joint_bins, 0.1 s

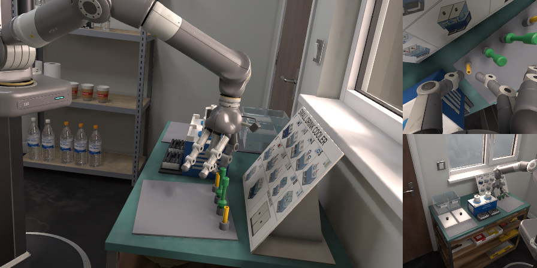R joints 4 58 36 68 -58 78 111, 724 166 92, -1 -5 -100, -16 -99 5, 24, tips 0 -25 176, 30 123 158, 0 22 178, -30 122 160. Torso joints 730. Base. Camera 1107 -781 507, -41 86 -31, 88 46 11

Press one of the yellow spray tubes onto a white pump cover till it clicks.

127 131 127 127 128 126 129 40 128 128 128 128 128 128 128 128 128 128 129 128 128 128 128 128
